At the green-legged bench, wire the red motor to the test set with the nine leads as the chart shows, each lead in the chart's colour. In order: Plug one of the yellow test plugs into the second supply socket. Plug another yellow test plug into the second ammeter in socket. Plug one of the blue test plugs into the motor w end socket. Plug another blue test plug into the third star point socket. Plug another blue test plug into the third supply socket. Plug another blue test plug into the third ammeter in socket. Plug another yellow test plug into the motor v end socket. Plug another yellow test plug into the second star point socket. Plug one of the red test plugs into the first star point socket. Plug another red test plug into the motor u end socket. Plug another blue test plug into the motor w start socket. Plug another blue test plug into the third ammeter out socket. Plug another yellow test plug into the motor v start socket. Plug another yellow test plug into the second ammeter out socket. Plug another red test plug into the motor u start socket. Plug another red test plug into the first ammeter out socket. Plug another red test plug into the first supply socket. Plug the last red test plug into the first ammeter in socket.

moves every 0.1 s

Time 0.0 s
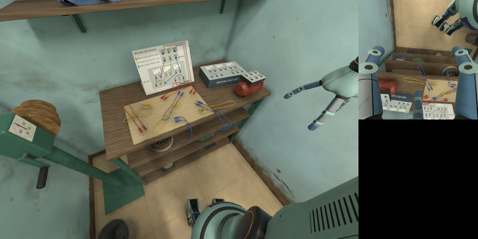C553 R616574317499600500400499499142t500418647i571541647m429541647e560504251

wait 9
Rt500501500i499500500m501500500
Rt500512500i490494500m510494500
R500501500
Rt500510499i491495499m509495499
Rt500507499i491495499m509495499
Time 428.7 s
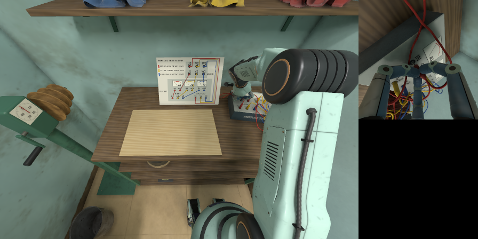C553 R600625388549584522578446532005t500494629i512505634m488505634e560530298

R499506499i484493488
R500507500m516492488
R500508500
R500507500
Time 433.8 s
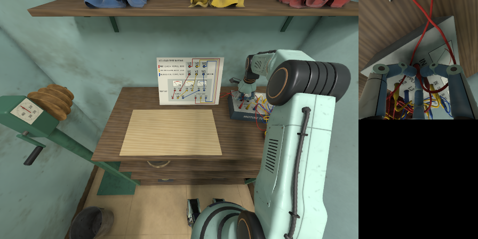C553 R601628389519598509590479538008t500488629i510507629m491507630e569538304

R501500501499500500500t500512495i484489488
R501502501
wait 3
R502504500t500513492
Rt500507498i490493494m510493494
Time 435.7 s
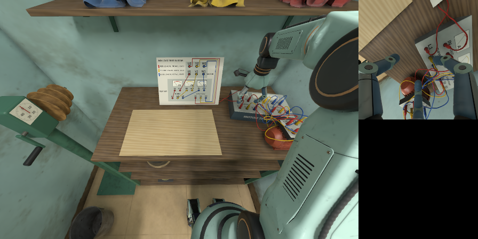C553 R587600360508600504590491542073t500450647i537521646m463521646e562514276

R487465468500499499500t500502500
R490464481499499499500
R494470492
R497477498499500500500
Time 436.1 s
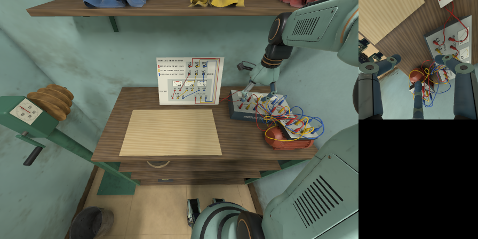C553 R583585350510599504589489544078t500452647i540524647m460523647e558507264

R499489500
R500497500
hold
hold
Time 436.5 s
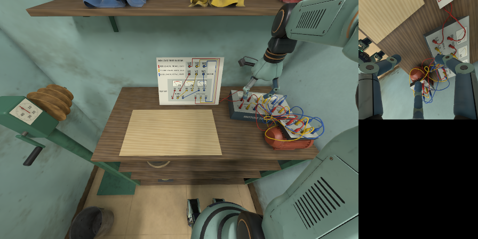C553 R583582350510599504589490544078t500452647i540524647m460523647e558507264

hold
hold
hold
hold
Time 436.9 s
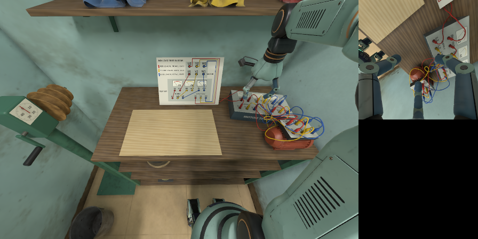C553 R583583350509599504589490544078t500452647i540524647m460523647e558507264

hold
hold
hold
hold
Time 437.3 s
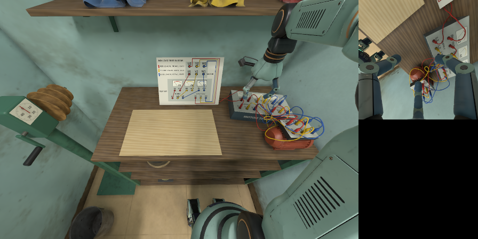C553 R583583350509599504589490544078t500452647i540524647m460523647e558507264

done
